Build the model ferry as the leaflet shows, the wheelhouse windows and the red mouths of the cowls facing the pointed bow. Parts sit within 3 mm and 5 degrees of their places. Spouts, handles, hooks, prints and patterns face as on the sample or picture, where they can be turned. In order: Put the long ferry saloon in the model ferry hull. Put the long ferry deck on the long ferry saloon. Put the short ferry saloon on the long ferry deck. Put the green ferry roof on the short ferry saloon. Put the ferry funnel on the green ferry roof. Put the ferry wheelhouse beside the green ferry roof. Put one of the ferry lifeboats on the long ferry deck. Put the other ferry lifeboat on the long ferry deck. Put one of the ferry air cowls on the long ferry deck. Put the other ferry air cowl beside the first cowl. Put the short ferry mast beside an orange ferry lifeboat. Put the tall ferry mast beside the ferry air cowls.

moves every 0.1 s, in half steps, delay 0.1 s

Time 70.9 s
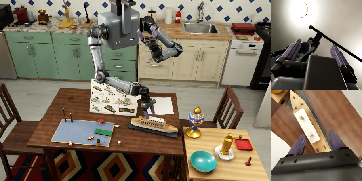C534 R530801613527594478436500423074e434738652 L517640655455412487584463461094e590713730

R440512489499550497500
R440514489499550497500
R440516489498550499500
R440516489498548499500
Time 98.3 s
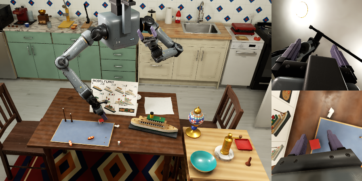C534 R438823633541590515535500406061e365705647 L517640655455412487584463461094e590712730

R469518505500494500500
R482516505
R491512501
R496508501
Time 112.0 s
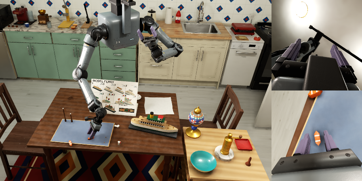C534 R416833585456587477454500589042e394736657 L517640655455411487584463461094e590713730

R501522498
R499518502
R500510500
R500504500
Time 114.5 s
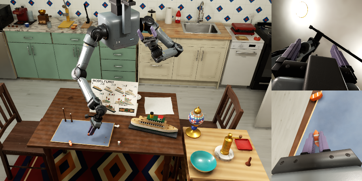C534 R417820586456587476452500588017e389736662 L517640655455412487584463461094e590712730

R552436515502460501500
R565468519500452500500e477490505
R574490524500450500500
R578500525500448500500
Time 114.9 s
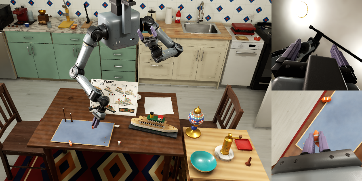C534 R429808590465586464427500569017e384734663 L517640655455412487584463461094e590713730

R579500524501448498500
R578500525501448498500
R579502528503448499500
R577502527502448501500
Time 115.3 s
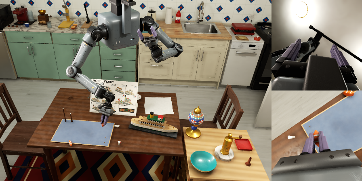C534 R446808595482586453406500535017e382728654 L517640655455411487584463461094e590713730

R579500528500448500500
R577500529501450498500
R577500529501450498500
R579500530500448500500
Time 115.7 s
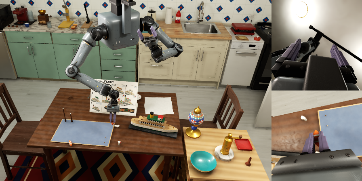C534 R464808602501587450400500497017e384723646 L517640655455411487584463461094e590713730

R578500532500448500500
R578500532501450498500
R578500532501450498500e525502487
R578500532500448500500
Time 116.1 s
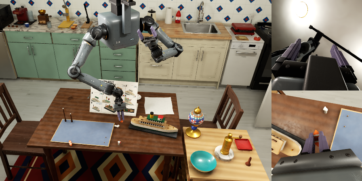C534 R481808609521587454409500458017e390722641 L517640655455411487584463461094e590712730

R577500534502448501500
R575498533502450501500
R574498532501450498500
R572500532501452498500
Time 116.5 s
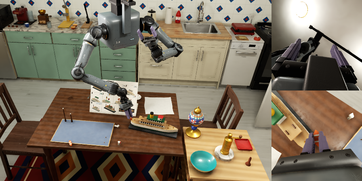C534 R498808616536587466432500427017e398723638 L517640655455411487584463461094e590712730

R564500529500456500500
R558500527500460500500
R551500525502466501500
R546502521502472501500
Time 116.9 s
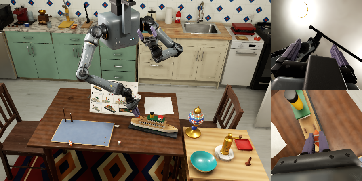C534 R512808623546587480460500409017e408723635 L517640655455411487584463461094e590712730

R542506518500480500500
R537510516500488500500
R523512512
R513512506500498500500
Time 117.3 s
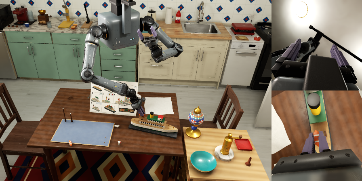C534 R521810627548587486472500404017e415725635 L517640655455411487584463461094e590712730

hold
hold
hold
hold
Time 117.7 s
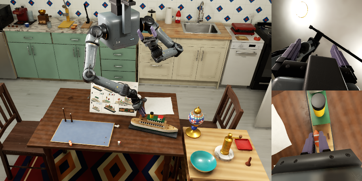C534 R522811627548587487473500404017e416725635 L517640655455411487584463461094e590712730

hold
R500502500
R499506497
R498508499499502497500
R498508499
R500510500500500500500
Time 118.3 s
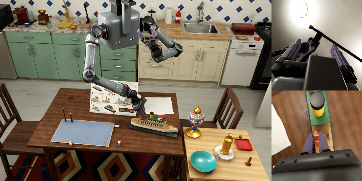C534 R521812627548586486472500404017e415726636 L517640655455411487584463461094e590712730

R503510499
R500510500
R498508499
R500508500
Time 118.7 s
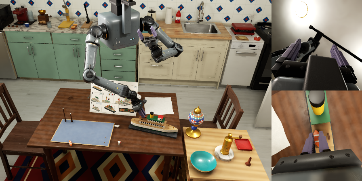C534 R522814627548587486472500404017e416726636 L517640655455411487584463461094e590712730

hold
R500500500
hold
hold
hold
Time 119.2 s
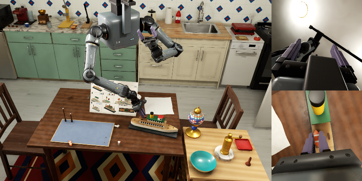C534 R522814627548587486472500404017e416726636 L517640655455411487584463461094e590712730

hold
hold
R500500500500500500510
R500500500500500500505
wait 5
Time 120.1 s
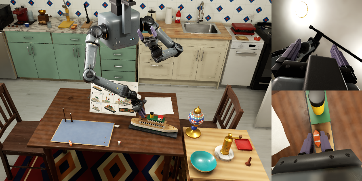C534 R522814627548587486472500404022e416726636 L517640655455411487584463461094e590712730

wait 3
R498486499
R498470499
R501456498
R502450501
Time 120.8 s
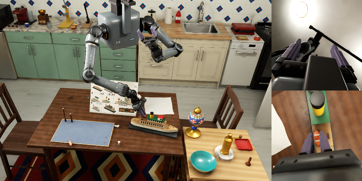C534 R521810627548587486472500404022e414724635 L517640655455411487584463461094e590712730

R500456500
R498466499
R500474500
R502484501
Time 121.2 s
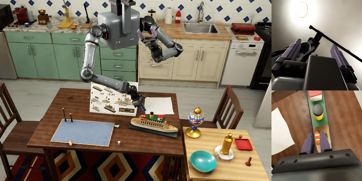C534 R521800627548587486472500404022e413722633 L517640655455412487584463461094e590712730

hold
R500498500
hold
hold
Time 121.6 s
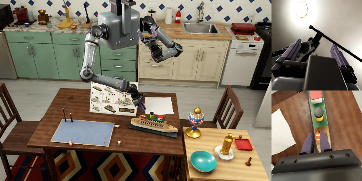C534 R521799627548587486472500404022e413721632 L517640655455411487584463461094e590712730

hold
Re504484487
Re511468472
Re515460467
Re516460470
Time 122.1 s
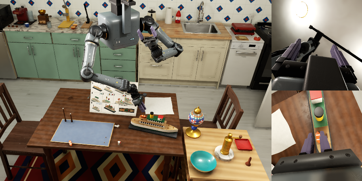C534 R521799627548587486472500404022e415716628 L517640655455411487584463461094e590712730

Re520460471
Re521460473
Re523458474
Re524462478
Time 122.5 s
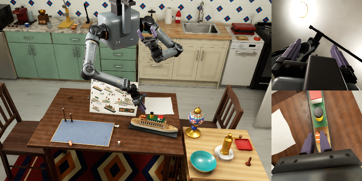C534 R521799627548587486472500404022e420707622 L517640655455411487584463461094e590712730

hold
hold
hold
hold
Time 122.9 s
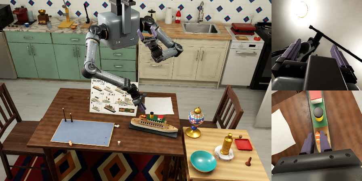C534 R521799627548587486472500404022e421704620 L517640655455411487584463461094e590712730

R482502492500506500520
R463506484499512502500
R450508479500524506500
R449506477502536507500
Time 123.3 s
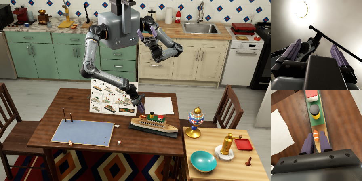C534 R516800624546587483465500406032e417704620 L517640655455411487584463461094e590712730

R445506476504544508500
R439508474503550509500
R437510473503552509500
R439508476506550508500
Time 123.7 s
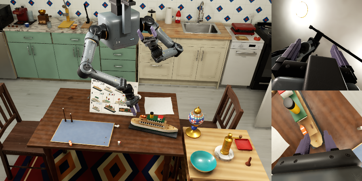C534 R503801619532590471435499424042e412706622 L517640655455412487584463461094e590712730

R435508474508550509500
R435508474508552509500
R438508478508552507500e496506505
R438510478508552507500
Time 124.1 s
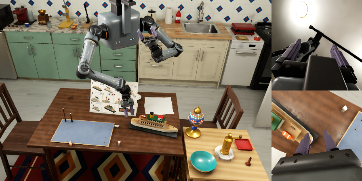C534 R489803613514593467411498454042e409708624 L517640655455412487584463461094e590712730

R439508476509552505500
R437508480509552505500
R437508481509550505500
R439508480510550503500
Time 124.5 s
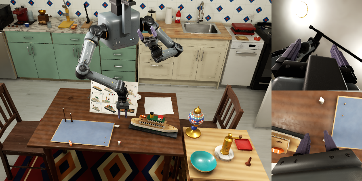C534 R475805608498596471400496492042e406710625 L517640655455412487584463461094e590712730

R439508480510552501500
R439508480511552499500
R441508481511550499500
R441508481511550499500
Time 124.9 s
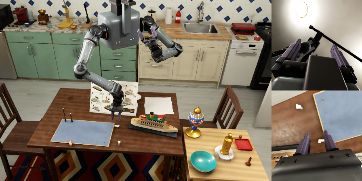C534 R462807604489598482405495531042e402709626 L517640655455412487584463461094e590712730

R443508481509550497500
R443508481509552497500
R442508483509552497500
R444506479508550494500
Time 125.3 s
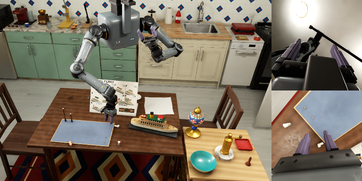C534 R447809599486599496427492568042e396708627 L517640655455412487584463461094e590712730

R444506479506550494500
R444506479506550494500
R445508480507550492500
R445508480506552489500
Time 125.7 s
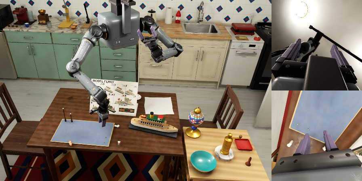C534 R435810595492600506458491590042e389707630 L517640655455412487584463461094e590712730

R445506480505550491500
R446506478503550490500
R449508477503550490500
R447508476501550490500
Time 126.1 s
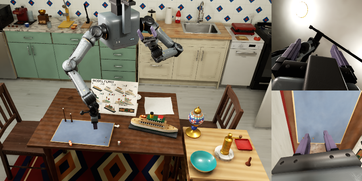C534 R424812591501600510491490599042e382705632 L517640655455412487584463461094e590712730

R447506476501550490500
R444506478501552490500
R447506476499552489500
R445508474497550491500
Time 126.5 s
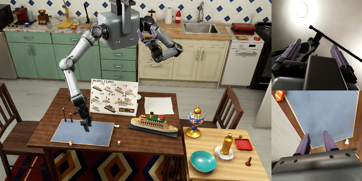C534 R412813585513599508529488595042e376704636 L517640655455412487584463461094e590712730

R445508474497550491500
R445506474495550490500
R445506474494550492500
R447508474494548492500
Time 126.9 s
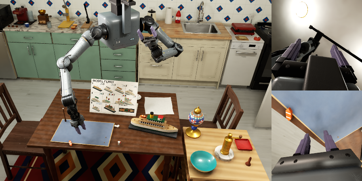C534 R399815579522597497566487574042e371704640 L517640655455412487584463461094e590712730

R453508476494544494500
R457506477494540494500e484494511
R460506481495534496500e489498509
R464506482495528496500
